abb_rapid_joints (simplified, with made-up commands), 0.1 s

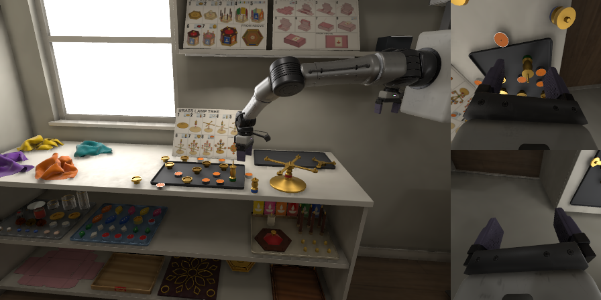R joints 75 40 -82 116 79 -94 75, 453 -149 306, 0 0 -100, 1 100 0, 94. L joints 66 86 -104 81 95 -53 47, 346 662 140, -1 -1 -100, -80 60 0, 72. Torso joints 581. Base. Camera -707 966 570, 92 -19 -35, -19 -98 1
T_ROB_R: MoveAbsJ [75.2,40.4,-81.9,115.9,79.3,-93.6,74.9], v10, fine, tool0;
T_ROB_R: g_MoveTo 94.0;
T_ROB_L: MoveAbsJ [66.5,85.6,-104.0,80.9,95.3,-53.1,46.5], v10, fine, tool0;
T_ROB_L: g_MoveTo 72.0;
Set_torso [580.8];
Set_base [0.0,0.0,0.0];

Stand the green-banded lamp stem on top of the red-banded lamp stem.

T_ROB_R: MoveAbsJ [75.3,40.5,-81.8,116.0,79.3,-93.6,74.9], v10, fine, tool0;
T_ROB_L: MoveAbsJ [71.1,80.8,-111.7,68.7,103.9,-51.6,42.2], v500, fine, tool0;
Set_base [0.0,0.1,0.0];
